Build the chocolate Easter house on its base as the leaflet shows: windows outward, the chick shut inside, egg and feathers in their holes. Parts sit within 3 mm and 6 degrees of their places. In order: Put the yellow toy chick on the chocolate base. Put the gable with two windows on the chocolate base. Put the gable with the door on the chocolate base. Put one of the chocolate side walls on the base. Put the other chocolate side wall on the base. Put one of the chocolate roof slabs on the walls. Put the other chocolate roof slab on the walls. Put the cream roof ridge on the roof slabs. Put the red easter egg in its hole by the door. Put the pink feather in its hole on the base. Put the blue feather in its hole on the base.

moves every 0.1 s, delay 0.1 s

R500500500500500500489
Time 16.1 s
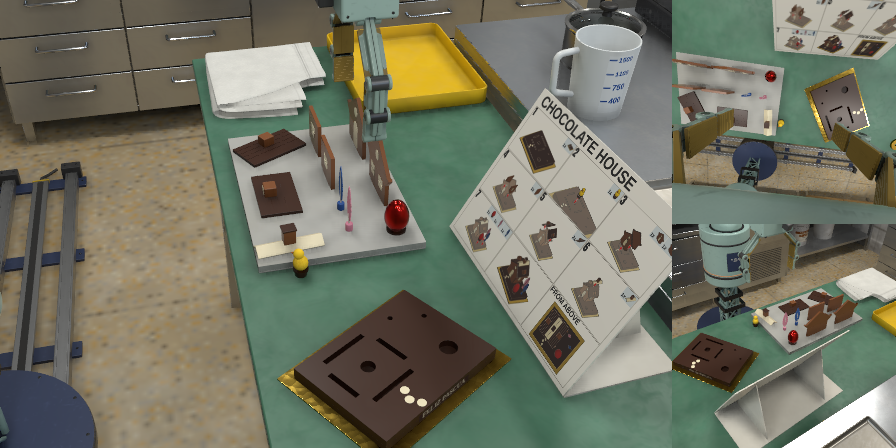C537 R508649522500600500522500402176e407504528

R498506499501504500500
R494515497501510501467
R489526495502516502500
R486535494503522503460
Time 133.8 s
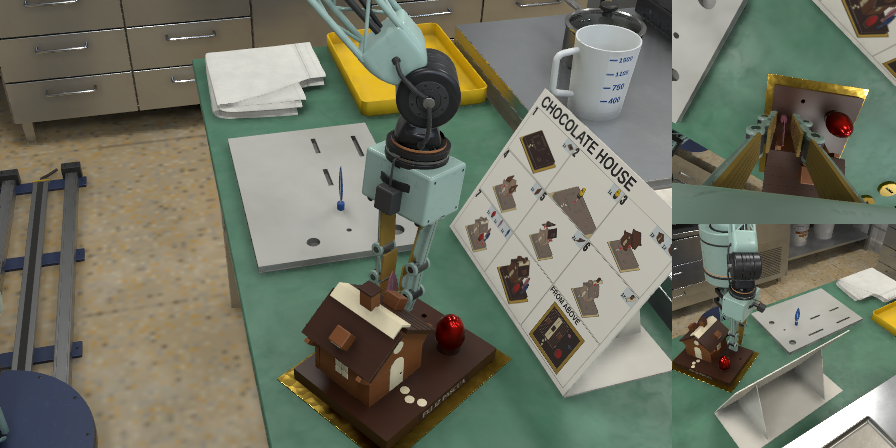C537 R522707485491599490571499429029e445545509

R503471503
R503469503
R502469504
R500470508501498501503
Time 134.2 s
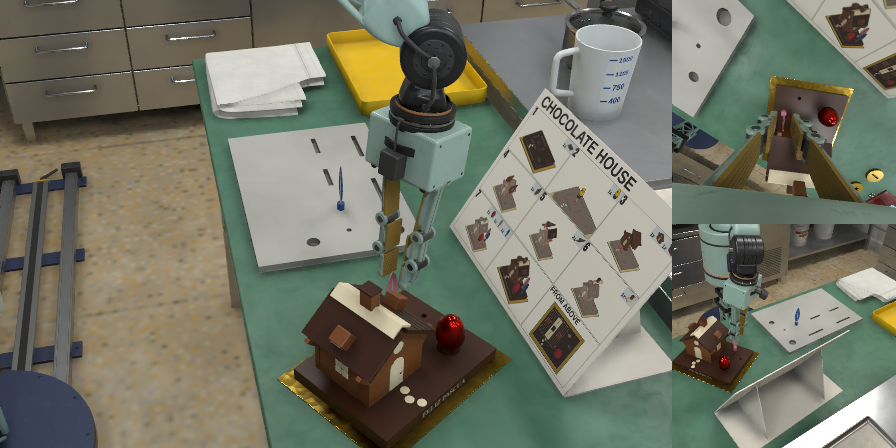C537 R524693486491599490571499429029e440538511

R495474522501492501500
R489479537501486500505
R486486548500482500500
R484492550500481501500
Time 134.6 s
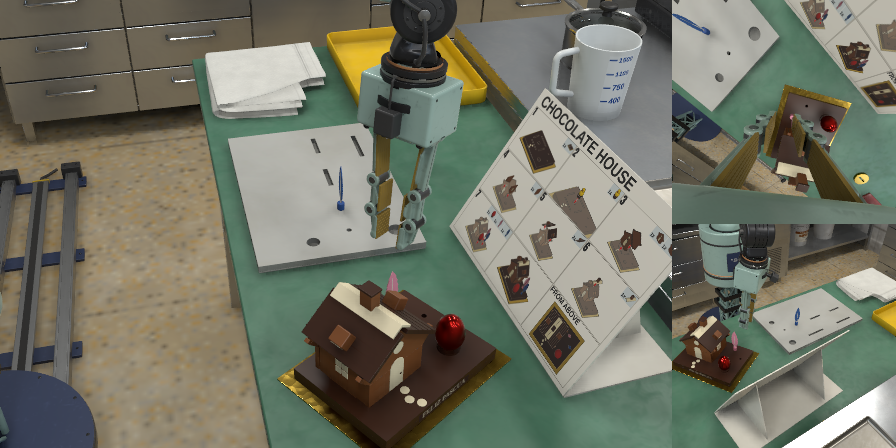C537 R521683498493599490581499441034e434530517

R485498551501481501500
R484499551501481501505
R484500551501481501500
R485501552501482501500
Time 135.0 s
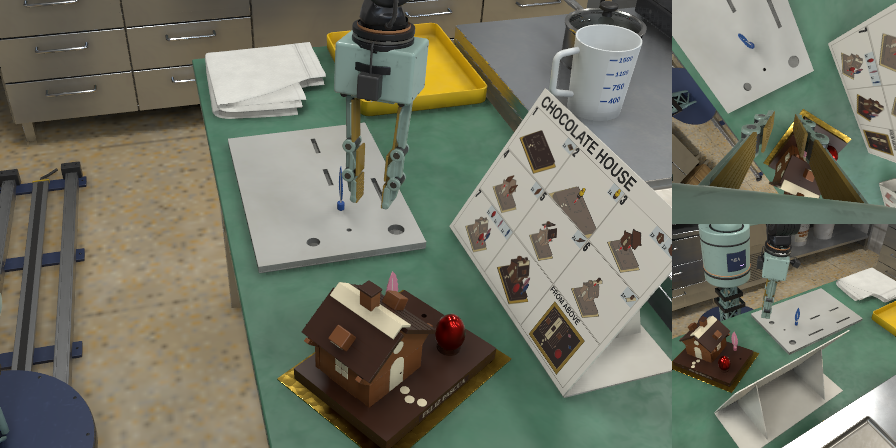C537 R513682523497599487596499471039e426521534

R484502551501482501500
R485503551501481501505
R485504551501481501500
R485505550501482501500
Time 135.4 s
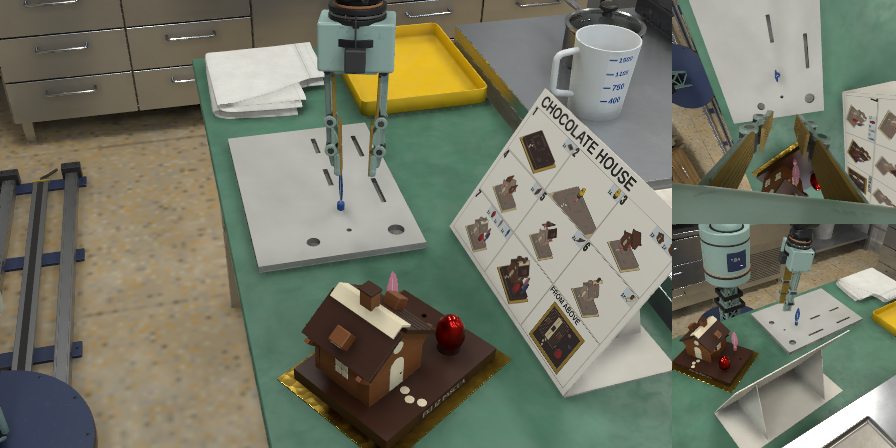C537 R507683546500599486600499499044e422517547

R486507546501483501500
R487509539501486501500
R493511525501491500500
R497511510501496501503
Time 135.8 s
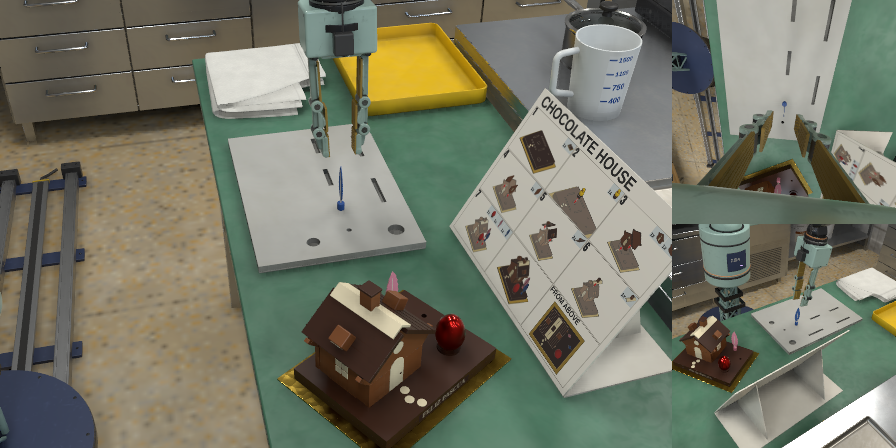C537 R502686562503599485598500519044e420517556

R499508502502499501503
R500504500
R500501500
hold
